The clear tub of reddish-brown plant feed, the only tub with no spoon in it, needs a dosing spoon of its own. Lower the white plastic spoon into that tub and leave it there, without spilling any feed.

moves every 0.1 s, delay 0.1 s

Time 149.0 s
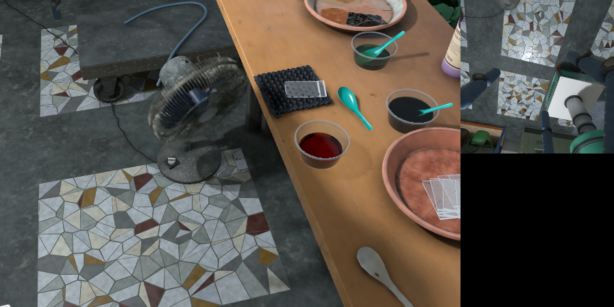C548 R395649487499600502593501464128e346493400

hold
R505500497
R512501492
R525502484501501499500
R537503477502501497497
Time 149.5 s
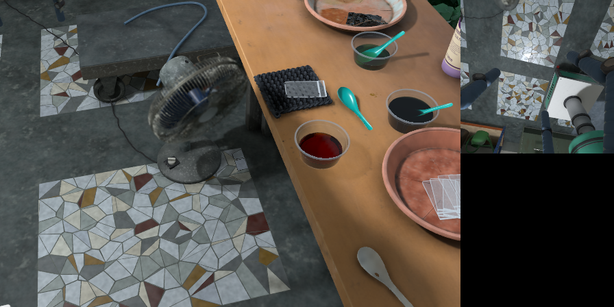C548 R398649484499600502593501464128e347493400

R546504472503502495500
R549505471505503493494
R550506471506505491500
R551506470508506490491
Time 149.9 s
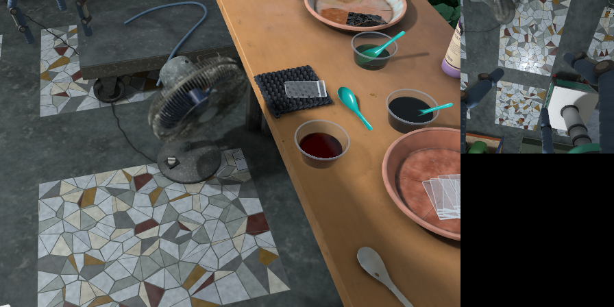C548 R416651473506600507592497460119e353492394

R551506471509507489500
R550507471510508490490
R551506472510508490500
R551508471510509491491
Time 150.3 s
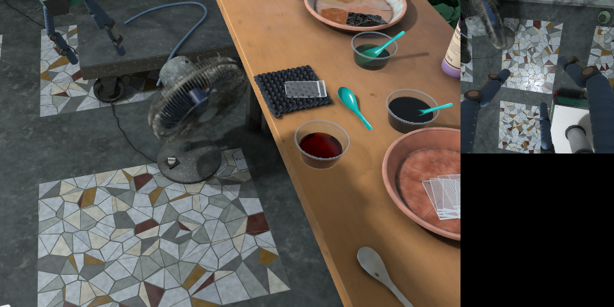C548 R437654461520596518586491451100e357492385

R551508472510510492500
R551509472510511493490
R551509472510513494500
R551508471510514494490
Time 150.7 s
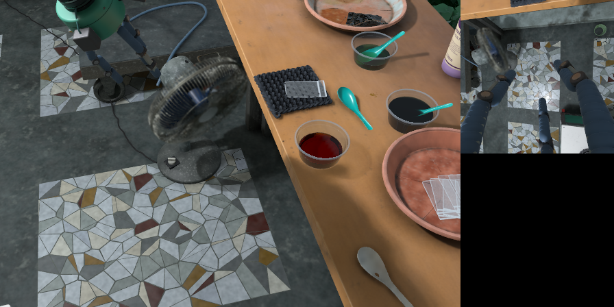C548 R458657450533590528578491438080e365494378

R551509470510515494500
R551510470510516495492
R548510471510517496500
R547510473509518496492
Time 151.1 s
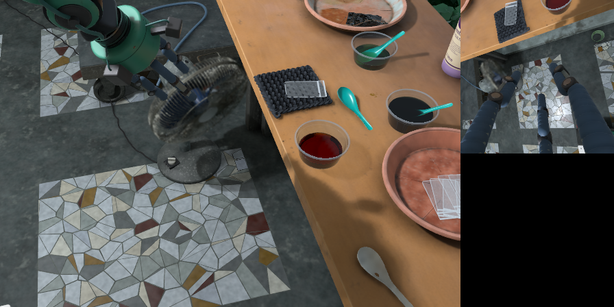C548 R478661438544584532562497422062e370504371

R544510474509519496500
R541509476508519497493
R538509476507519498500
R538508478507519498494
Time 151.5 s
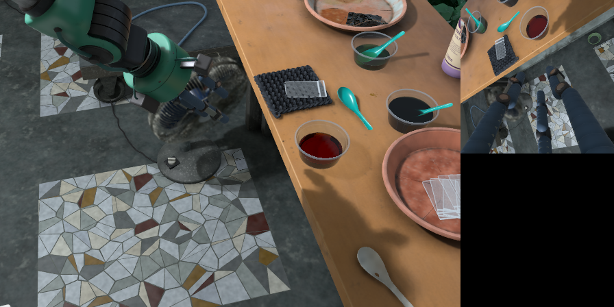C548 R496665427555578529541505409047e374515366

R535509479506520498500
R533508480506520498495
R531509481505520498500
R529509480505520498496
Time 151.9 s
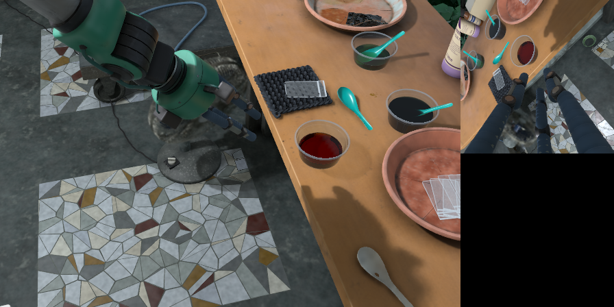C548 R510669418563575520515513402035e384517368

R528508481504520498500
R527509482504520498500
R525508483504520498500
R524507484504520498496
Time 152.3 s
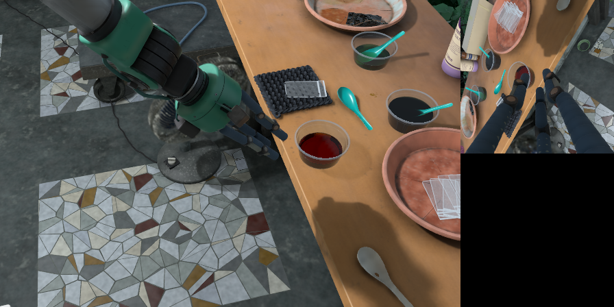C548 R521672410568573506488519403031e394520372

R524507484503520498500
R522507485502520498500
R521507485502520498500
R520507485503520498500
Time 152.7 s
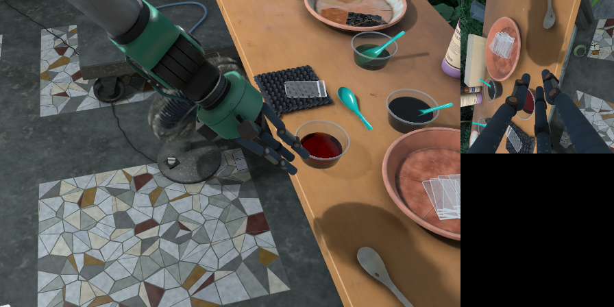C548 R531675403569571490462524411027e402525376

R519507485503520498500
R518507486502520498500
R518507487501520498500
R517507486501520498500
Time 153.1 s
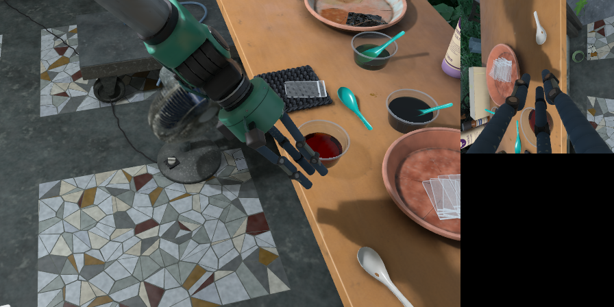C548 R538678397566571473439528426027e409532380

R516506486501519497500
R515506486501519497500
R515507486501520497500
R515507486501520497500
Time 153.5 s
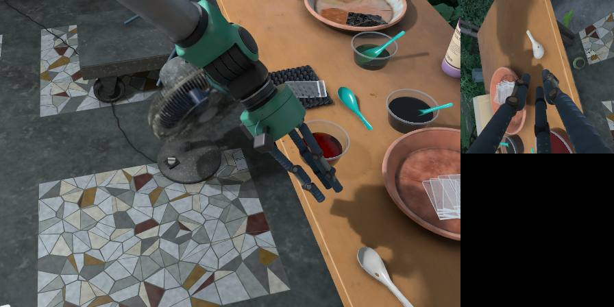C548 R545681391558569457422532446027e416542383

R516509485500520497500
R518510483500519497500
R520512480500517497500
R521513477500514497500
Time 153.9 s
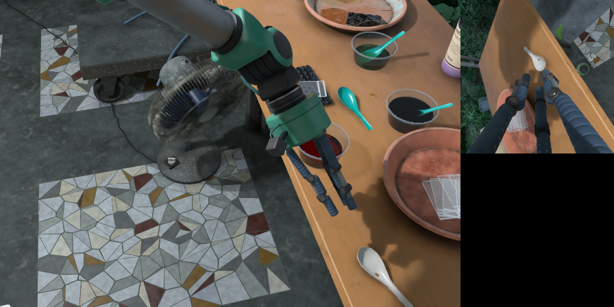C548 R552685385546568443411535469027e423555385

R518513480500509498500
R514510485
R508506490
hold
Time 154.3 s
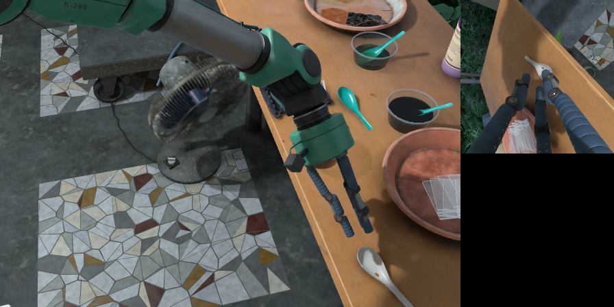C548 R558690377541567438409537480027e429568383

hold
hold
hold
hold
R505503492
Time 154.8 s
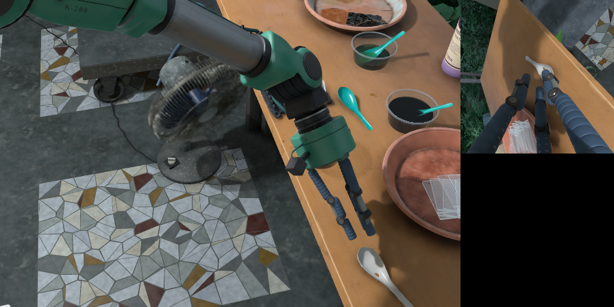C548 R559690377541567438409537479027e430569383

R512508484
R518514475
R521516471500500499500
R521518470
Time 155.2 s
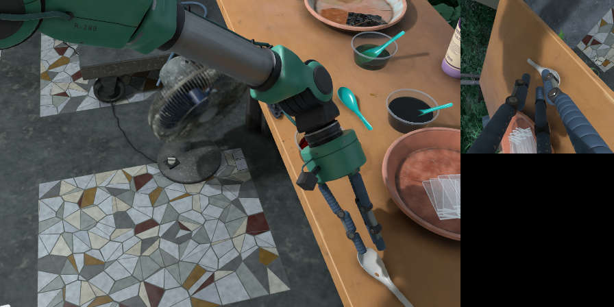C548 R564694369541567438409537479027e432573380

R520519472
R516517478
R512514484499499499493
R507511490
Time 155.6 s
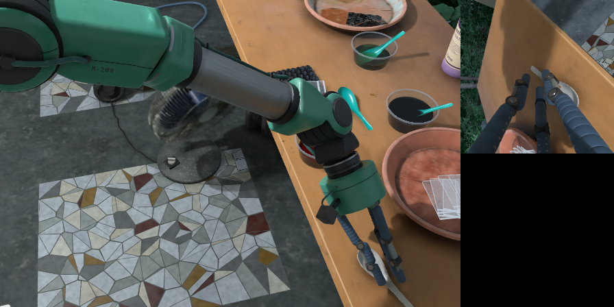C548 R571702359541567438409537480027e437583373

R504508494
R502505498
R500504500
hold
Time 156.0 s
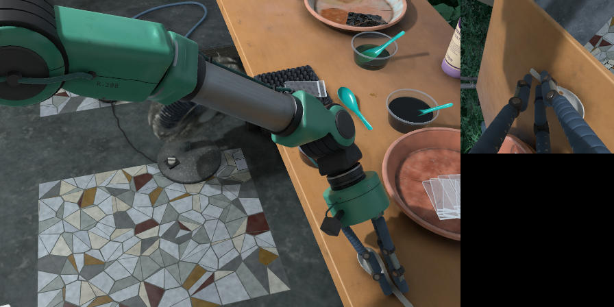C548 R573705357542566438410538479020e438588372

R500500500
hold
R500500500500500500493
hold
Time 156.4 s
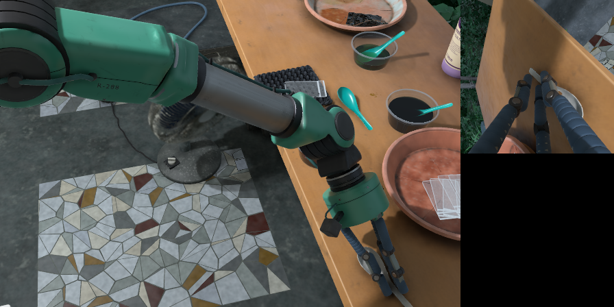C548 R573705357542566438410538479020e438588372

hold
hold
hold
hold
hold
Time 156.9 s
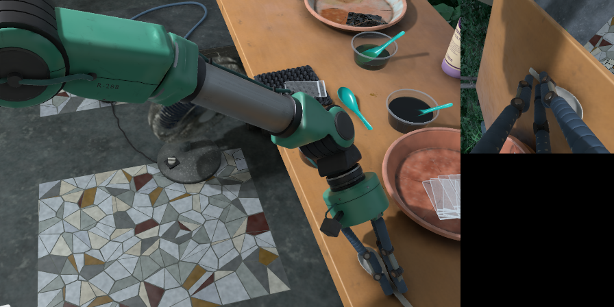C548 R573705357542566438410538479015e438588372

hold
R499494501500500500494
R499486502
R498474509501500500494
R496467517501499501504
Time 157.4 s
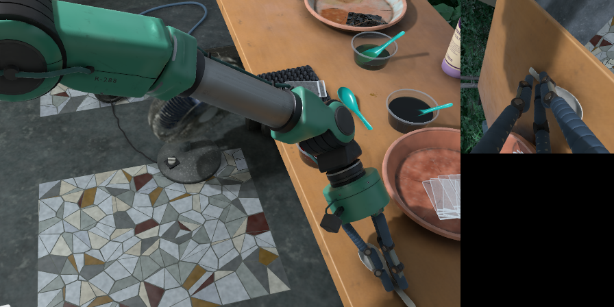C548 R572702357543566438410538478015e437586372

R493464531500498501500
R489468541500498501500
R488477549499498500500
R488482552499498500500
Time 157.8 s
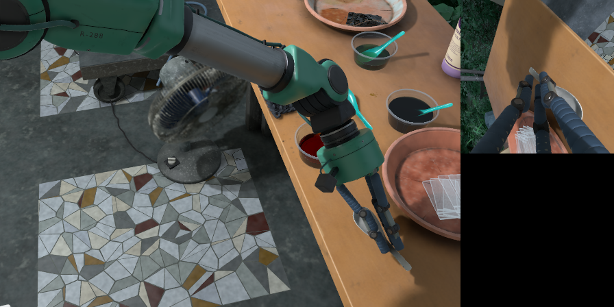C548 R570688371544567440411538476015e434575377

R488489555500497500500
R487491555499498499500
R487494555497498497500
R488498556494499495500
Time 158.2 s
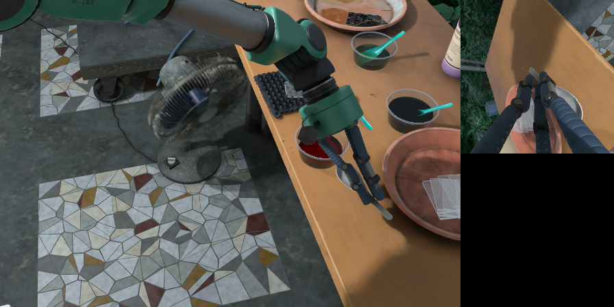C548 R564684393547565440412538473015e429573389

R488500555492499493500
R488501555491499493500
R488504551492500493500
R490504546493500494500
